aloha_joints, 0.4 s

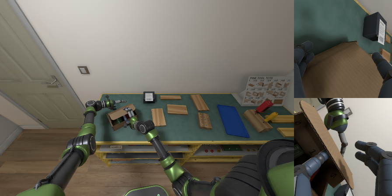R joints -24 3 102 25 -55 -3, 623 81 193, 85 53 4, 17 -33 93, 46, tips 0 -32 145, 12 31 146, -12 31 147. L joints 10 41 42 82 -81 60, 778 141 115, 44 -56 -70, -6 -80 60, 113, tips 0 66 145, 12 -64 147, -12 -64 146. Torso joints 682. Base. Camera 116 -11 840, 70 -11 -71, -15 -99 0
[0.166, 0.712, 0.725, 1.438, -1.410, 1.049, 0.89, 0.000, 0.066, 0.145, 0.012, -0.064, 0.147, -0.012, -0.064, 0.146, -0.416, 0.046, 1.782, 0.440, -0.952, -0.060, 0.36, 0.000, -0.032, 0.145, 0.012, 0.031, 0.146, -0.012, 0.031, 0.147, 0.682, 0.000, 0.000, 0.000]

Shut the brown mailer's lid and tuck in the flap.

[0.165, 0.706, 0.727, 1.449, -1.402, 1.064, 0.89, 0.000, 0.065, 0.145, 0.012, -0.064, 0.147, -0.012, -0.064, 0.147, -0.417, 0.104, 1.848, 0.407, -1.066, 0.002, 0.36, 0.000, -0.032, 0.145, 0.012, 0.031, 0.146, -0.012, 0.031, 0.147, 0.682, 0.000, 0.000, 0.000]
